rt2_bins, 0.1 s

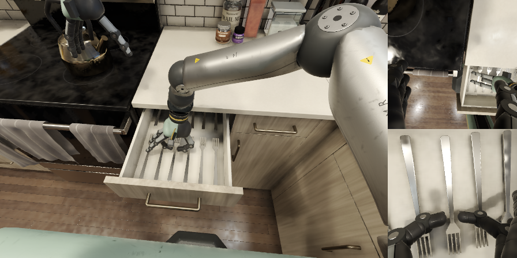R 451 106 18, -23 13 -96, 3 99 13, 14, tips 0 -17 129, 23 91 138, 0 15 131, -23 91 138. L 594 314 313, 0 0 -100, 0 -100 0, 126, tips 0 76 145, 23 -74 147, 0 -74 147, -23 -74 147. Camera 130 8 572, 61 5 -79, 8 -100 0

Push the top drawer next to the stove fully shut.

0 128 128 145 127 128 128 222 128 128 128 128 131 126 128 128 128 128 131 126 128 128 128 128 128 128 0 128 128 128 128 128 128 128 128 128 128 128 128
